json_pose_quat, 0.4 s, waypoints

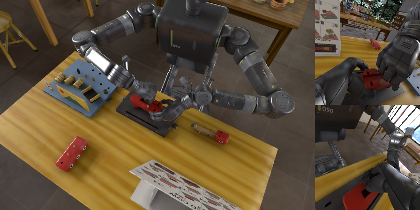R 398 -59 82, -11 -4 -99, -40 92 0, 0, tips 35 65 102, 21 42 64, 5 40 64, -10 38 59, -22 37 55. L 429 -5 68, -16 -77 -61, -99 14 8, 54, tips 13 -8 124, 23 -78 125, 6 -78 125, -10 -43 56, -22 -42 51. Base. Camera 916 205 900, -51 -21 -83, -40 91 1
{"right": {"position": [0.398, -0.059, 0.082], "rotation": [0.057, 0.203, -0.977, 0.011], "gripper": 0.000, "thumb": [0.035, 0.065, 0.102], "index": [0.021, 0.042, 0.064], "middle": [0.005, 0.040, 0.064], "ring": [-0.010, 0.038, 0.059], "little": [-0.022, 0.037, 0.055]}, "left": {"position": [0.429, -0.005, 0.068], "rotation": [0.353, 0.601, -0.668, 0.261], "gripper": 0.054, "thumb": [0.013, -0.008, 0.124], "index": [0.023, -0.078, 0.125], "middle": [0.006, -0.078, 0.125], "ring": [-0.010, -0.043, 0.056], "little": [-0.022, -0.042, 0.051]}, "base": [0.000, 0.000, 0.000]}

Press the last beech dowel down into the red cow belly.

{"right": {"position": [0.398, -0.060, 0.076], "rotation": [0.059, 0.203, -0.977, 0.013], "thumb": [0.034, 0.065, 0.102], "ring": [-0.010, 0.037, 0.059], "little": [-0.022, 0.038, 0.055]}, "left": {"position": [0.430, -0.005, 0.068], "rotation": [0.354, 0.601, -0.668, 0.260], "gripper": 0.040, "thumb": [0.015, -0.030, 0.121], "index": [0.022, -0.066, 0.124], "middle": [0.006, -0.067, 0.122], "ring": [-0.010, -0.044, 0.056], "little": [-0.021, -0.042, 0.050]}}
